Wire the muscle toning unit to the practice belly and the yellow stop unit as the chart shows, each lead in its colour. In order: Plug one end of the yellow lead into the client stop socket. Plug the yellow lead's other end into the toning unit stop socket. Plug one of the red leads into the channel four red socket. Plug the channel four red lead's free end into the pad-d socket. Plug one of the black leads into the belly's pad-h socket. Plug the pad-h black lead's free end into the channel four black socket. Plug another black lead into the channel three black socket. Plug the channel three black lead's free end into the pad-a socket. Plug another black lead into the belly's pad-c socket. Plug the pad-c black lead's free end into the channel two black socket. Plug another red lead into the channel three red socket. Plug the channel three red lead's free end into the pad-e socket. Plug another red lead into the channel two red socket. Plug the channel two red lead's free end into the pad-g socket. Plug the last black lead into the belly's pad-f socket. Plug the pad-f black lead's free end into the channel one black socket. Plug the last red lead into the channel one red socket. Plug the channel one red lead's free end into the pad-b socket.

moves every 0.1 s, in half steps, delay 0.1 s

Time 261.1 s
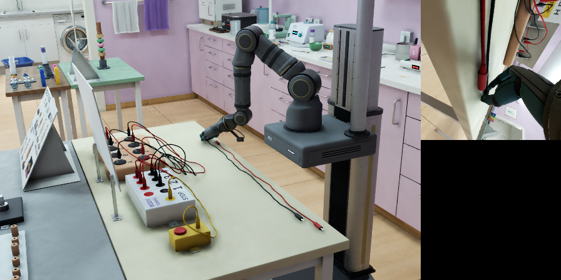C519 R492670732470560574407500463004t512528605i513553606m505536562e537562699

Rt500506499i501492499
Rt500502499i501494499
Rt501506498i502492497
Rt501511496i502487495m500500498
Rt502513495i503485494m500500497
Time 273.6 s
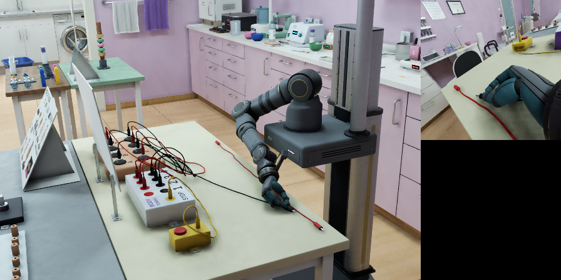C519 R554669573562542433427500432000t514530603i514547604m506537562e532636699

R500512498t499495502i499506502
Rt498495502i499507502
hold
hold
Rt498498500
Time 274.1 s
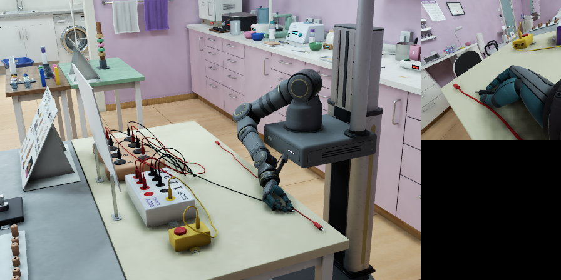C519 R554671572562541433427500432006t514526605i513552605m506537562e533637698

Rm499499501
Rt499505500i500496500
hold
Rt499506500i500495500
Rt499502500m500501500
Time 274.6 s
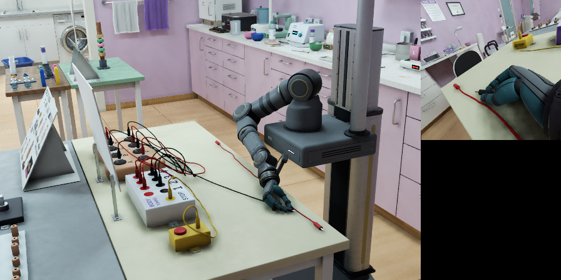C519 R554671572562541433427500432002t514528605i513550606m505536563e533637698

Rt499507498i501493498m500501499
Rt500513496i502488496m501500497
Rt500516494i502485494
Rt500515495m500500497
Rm500500497
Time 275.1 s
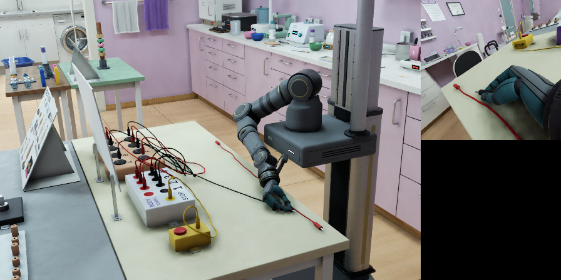C519 R554671572562541433427500432000t514530605i513549606m505537559e533637698

hold
R498494502
R496476504m500500497e482472499
R488450510500496500500
R477418519500490502500t500511497i502490497
R465402531498480504500t500508498i501493498m500500498
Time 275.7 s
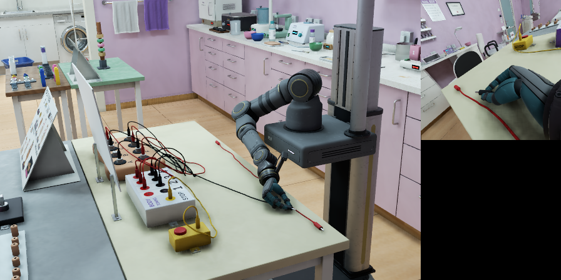C519 R553666573563541434427500431000t513530605i513549606m505537556e528629699

R457396538498472506500t500509497i501491497m500501498
R444400544498466510500t501510497i502489497
R432402548499464516500t501511496i502488496
R420408549505466520500t501513496i502487496m500500499
R410412551515470523500t501514495i502486495
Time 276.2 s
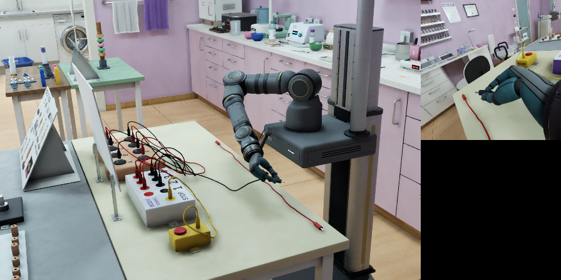C519 R542646582571545447443495418001t513530605i513549606m505538554e523594701

R398420546529474521500i503485494
R384426542545480522500t502514495
R375434534561488526500
R365440525573496535500i501486495
R363448515578504547500
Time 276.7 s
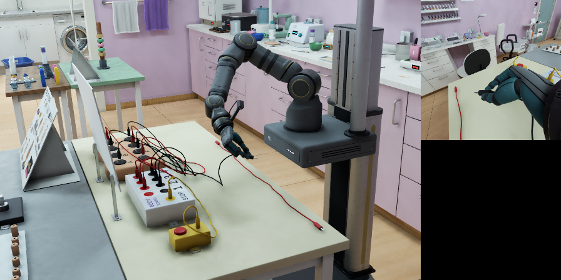C519 R520632591569567474456510411001t513530605i515549606m505538553e534561686

R366456503578510559500
R372464493572514569500
R379474484561514576500
R387484478551516580500
R397492474543516582500
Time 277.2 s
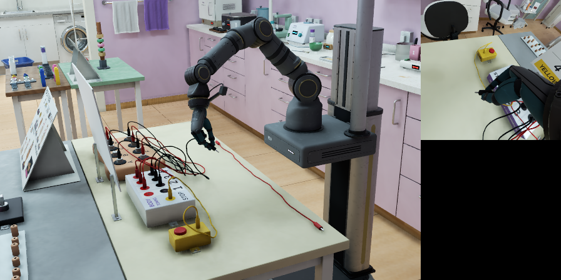C519 R493625592533594511440530426001t513530605i513549606m506538553e543553662

R405498471539518579500
R411502467537520577500
R411510461533520571500
R409518457528520565500
R419534459520516551500
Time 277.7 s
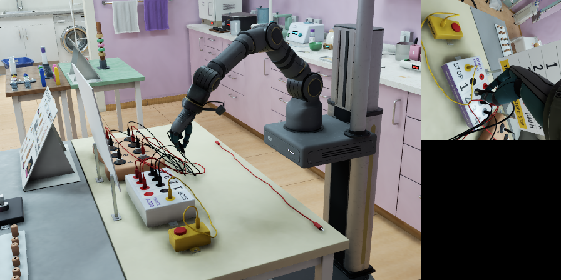C519 R473624586487592536420511442001t513530605i513549606m506538553e547558644

R439552468
R465574481
R482594491
R494596498
R498580502t502510497i502489496
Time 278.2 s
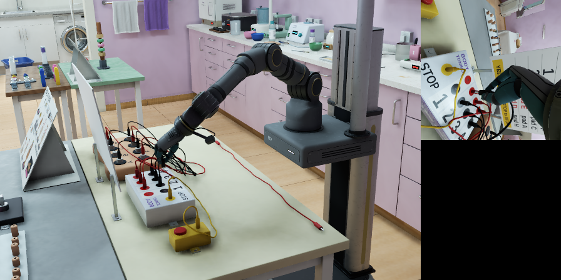C519 R463637581474586543415501447001t513530605i513549606m506538553e544571634

R500552502t501507498i501492497
R500528502m500500501
Rm500500502
hold
hold
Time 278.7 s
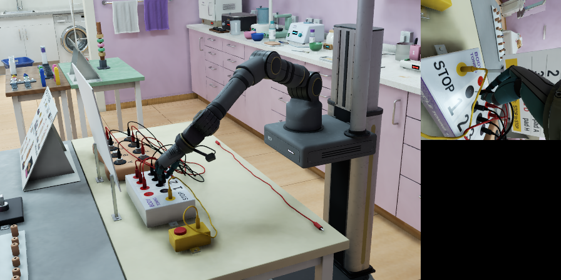C519 R463646581473586543416500446001t514530605i513549606m506537554e544574632

hold
hold
hold
hold
hold
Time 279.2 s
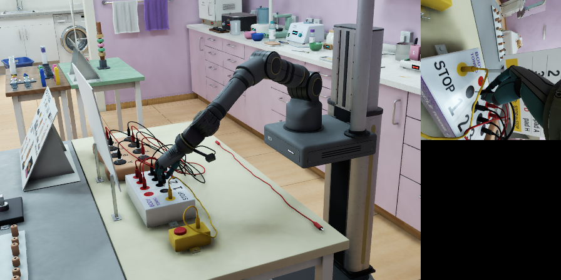C519 R463646581473586543416500446001t514530605i513549606m506538555e544574632

R500498504
hold
hold
hold
hold
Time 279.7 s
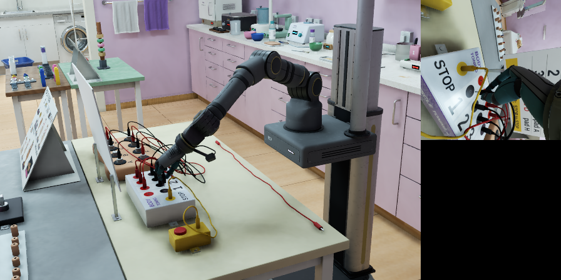C519 R463646581473586543416500446001t514530605i513549606m506538555e544573633

R500506504496500500500
R500512508492500500500
R500516508490500500500
R500514506
R498512502
R498510502
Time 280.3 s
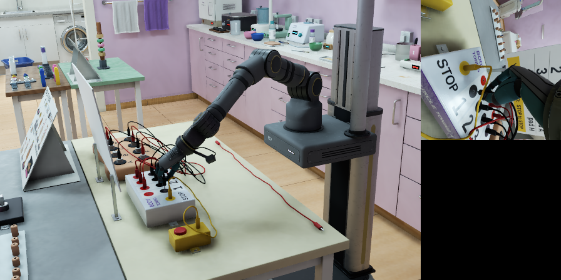C519 R463648582473588539416498446001t514530605i513549606m506538555e544573633

R498510502
R500508502
R500506502
hold
hold
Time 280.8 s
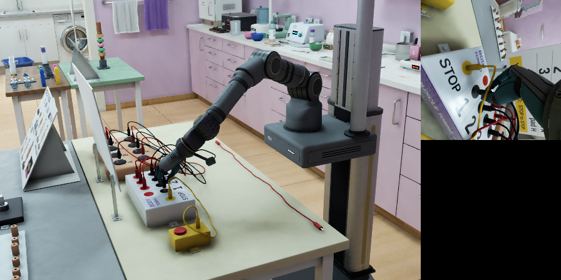C519 R463650582473588539416498446001t514530605i513549606m506538555e544573633

Rt500509498
Rt500510497i502490497
Rt500511497i502489497m500500499
Rt501512496i502488496
Rt501513495i502486495
